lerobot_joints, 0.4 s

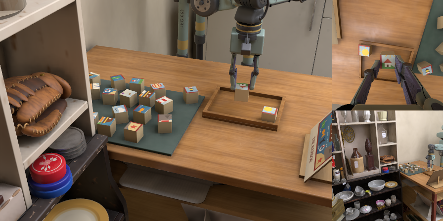R joints -76 107 81 95 72 96 -29, 688 222 116, 1 0 -100, 13 -99 0, 37. Torso joints 579. Base. Camera 1742 383 657, -80 -30 -52, -34 94 -1
{"j1.pos": -75.8, "j2.pos": 107.3, "j3.pos": 81.5, "j4.pos": 95.1, "j5.pos": 71.8, "j6.pos": 96.2, "j7.pos": -29.1, "grip.pos": 31, "t1.pos": 578.9, "forward.pos": 0.0, "left.pos": 0.0, "turn_left.pos": 0.0}

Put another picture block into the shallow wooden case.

{"j1.pos": -83.5, "j2.pos": 104.9, "j3.pos": 81.5, "j4.pos": 93.8, "j5.pos": 74.7, "j6.pos": 97.3, "j7.pos": -11.9, "grip.pos": 27, "t1.pos": 578.9, "forward.pos": -0.1, "left.pos": 0.1, "turn_left.pos": 0.0}
